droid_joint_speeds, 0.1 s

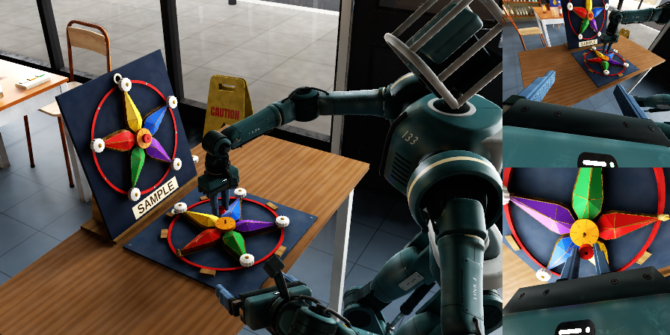R joints 83 14 -90 58 -95 85 -94, 580 -89 79, 0 0 -100, 66 75 0, 25. L joints 5 62 28 91 -59 85 -64, 437 421 289, 50 -79 -36, -87 -48 -13, 110. Torso joints 363. Base. Camera 361 1120 975, 9 -84 -53, -100 -10 -1

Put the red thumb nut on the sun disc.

[-0.01, -0.02, 0.00, -0.04, 0.00, -0.01, -0.02, 0.85, 0.01, 0.00, -0.01, -0.01, 0.00, 0.00, 0.00, 0.00, 0.000, 0.000, 0.000, 0.00]
